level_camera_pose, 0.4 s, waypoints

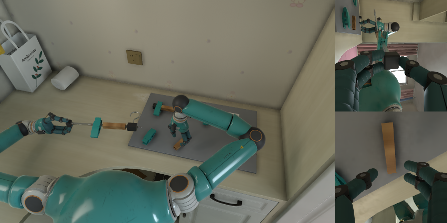R 47 909 646, -1 100 0, 70 0 -71, 42, tips 0 -30 145, 12 29 146, -12 29 147. L -453 814 661, 98 -21 -5, -21 -98 1, 21, tips 0 20 146, 12 -18 146, -12 -18 146. Base. Camera 987, 0 74 67, 100 1 0
R512727411499600500570500429042t500500500i500500500m500500500 L387703415598479495479402501021t500500500i500500500m500500500 B500500500

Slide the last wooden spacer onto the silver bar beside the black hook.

R512728411499600500572501431042t500499500 L380702416597476494476403501005t500473486i500518494m500517494
